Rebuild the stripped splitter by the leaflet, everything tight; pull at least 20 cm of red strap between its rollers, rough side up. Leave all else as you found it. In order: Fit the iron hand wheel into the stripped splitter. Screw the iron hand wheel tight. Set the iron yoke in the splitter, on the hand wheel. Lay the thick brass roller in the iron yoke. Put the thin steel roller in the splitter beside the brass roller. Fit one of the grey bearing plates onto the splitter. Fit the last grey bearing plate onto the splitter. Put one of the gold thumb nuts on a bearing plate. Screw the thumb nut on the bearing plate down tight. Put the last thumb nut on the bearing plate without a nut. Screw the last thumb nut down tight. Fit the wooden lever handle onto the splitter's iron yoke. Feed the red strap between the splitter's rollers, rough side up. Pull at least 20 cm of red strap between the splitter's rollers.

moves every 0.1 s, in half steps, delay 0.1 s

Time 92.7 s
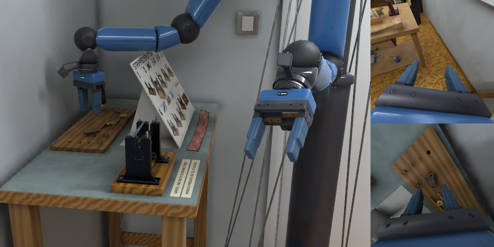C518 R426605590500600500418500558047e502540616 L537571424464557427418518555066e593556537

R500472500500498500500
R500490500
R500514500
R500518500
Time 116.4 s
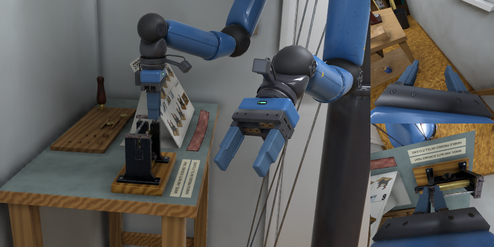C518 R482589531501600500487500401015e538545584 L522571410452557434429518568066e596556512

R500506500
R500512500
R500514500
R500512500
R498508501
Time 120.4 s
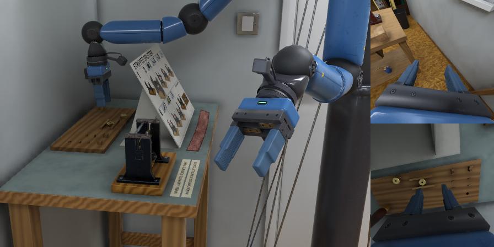C518 R435603605511599498488499401047e508532610 L522571410452557434429518568066e596556512

R504530524
R502520506
R500510500
R500504500
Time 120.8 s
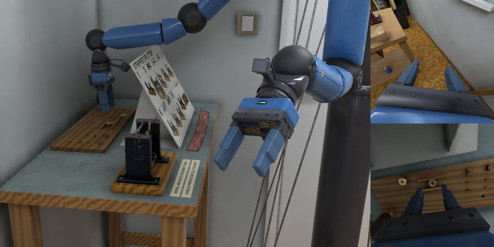C518 R436609612511599498488500401047e507531613 L522571410452557434429518568066e596556512

hold
R500500500
hold
hold
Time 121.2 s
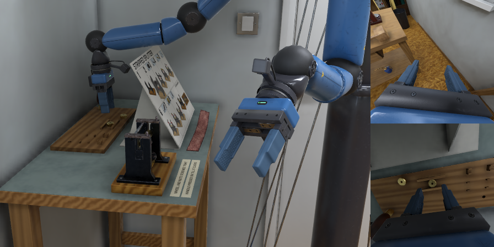C518 R436610612511599499488500401047e507531613 L522571410452557434429518568066e596556512

hold
R504532499499500498491
R506562498
R506556498
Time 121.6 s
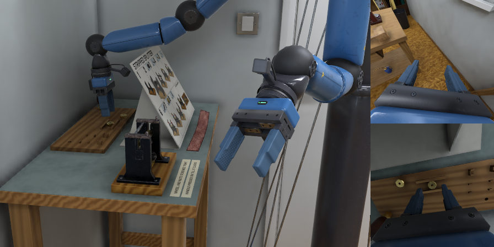C518 R437615612512599498488500401047e506530613 L522571410452557434429518568066e596556512

R502536499500502500500
R502520499
hold
hold
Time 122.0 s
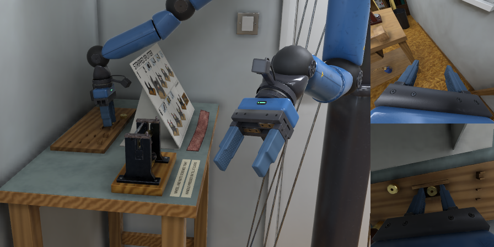C518 R437622612512599498487500401038e498522613 L522571410452557434429518568066e596556512

R500500500500500500462
hold
hold
hold
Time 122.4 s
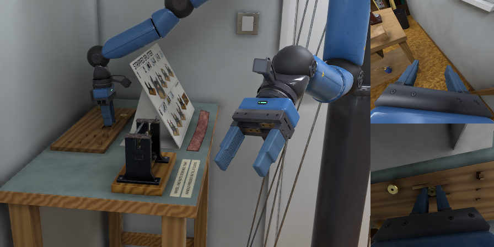C518 R438622612512599498487500401022e497520613 L522571410452557434429518568066e596556513

hold
hold
R499484496500496500500
R499466490500490500500
R498462468496468501500
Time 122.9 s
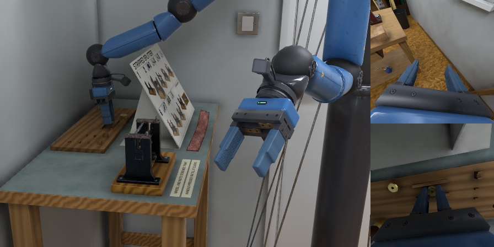C518 R437620611512599499489500401022e500523613 L522571410452557434429518568066e596556512

R493464440494444502500
R490470422492430500500
R488472416492422500500
R488474414490418501500
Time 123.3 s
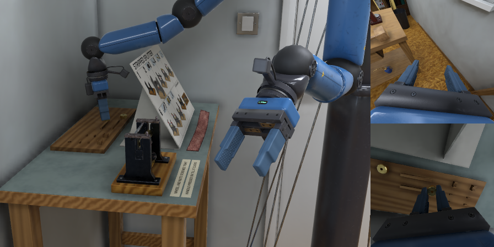C518 R435612597512599499533495406022e503527607 L522571410452557434429518568066e596556512

R486474415490420501500
R488474416490420503500
R492474415490420503500
R501474417490420503500
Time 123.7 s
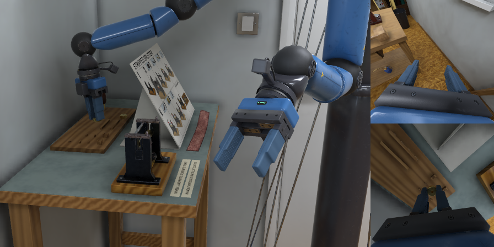C518 R433607578512599500582490443022e499520598 L522571410452557434429518568066e596556512

R507470417490420503500
R520474420491420504500
R531472420491418506500
R544474422491420506500
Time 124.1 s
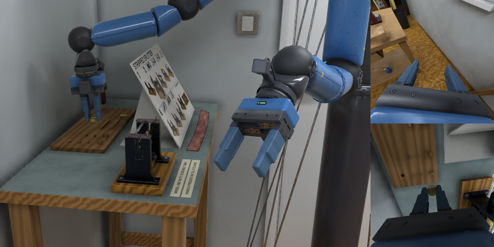C518 R435601560509600499600491502022e501519589 L522571410452557434429518568066e596556512

R552472424491420506500
R559472425492420508500
R559470425494420510500
R559472425496420509500
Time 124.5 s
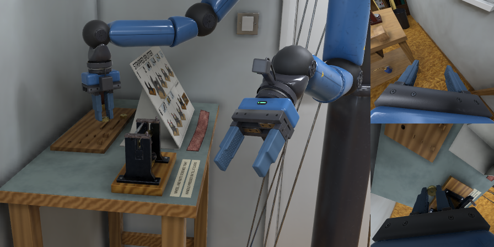C518 R447595543503600497580499560022e513530584 L522571410452557434429518568066e596556512

R559472425496418509500
R559472425496418509500
R559472425499420511500
R559472425501420510500
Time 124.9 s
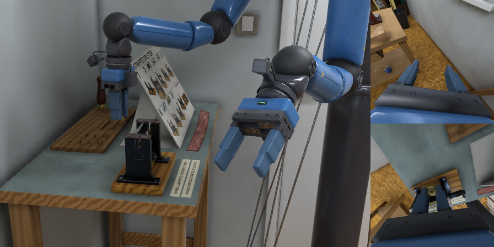C518 R460588526498600495529505596022e523535579 L522571410452557434429518568066e596556512

R559470425501420510500
R557472425501420510500
R555476426503422512500
R544490441503438510500
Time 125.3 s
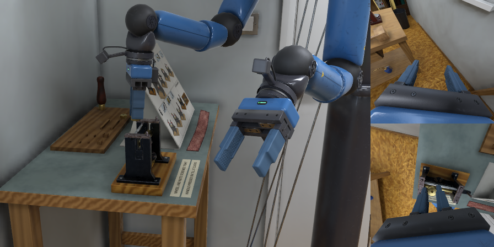C518 R473582509492600494468504595022e530536572 L522571410452557434429518568066e596556512

R532508458502456506500
R517518479501476504500
R505518495
R500514500
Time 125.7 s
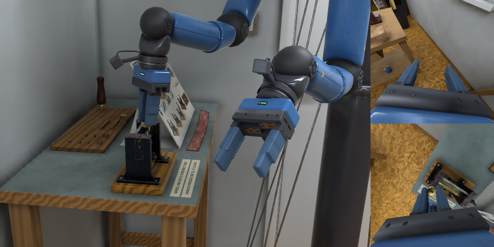C518 R479584501490599493443500582022e534535568 L522571410452557434429518568066e596556512

hold
hold
hold
hold
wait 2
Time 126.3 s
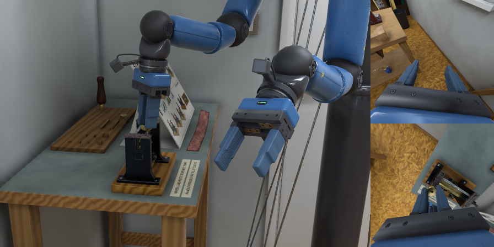C518 R479585501490599493443500582022e534535568 L522571410452557434429518568066e596556512

R501506502
R501510502
R501512502
R500510500
hold
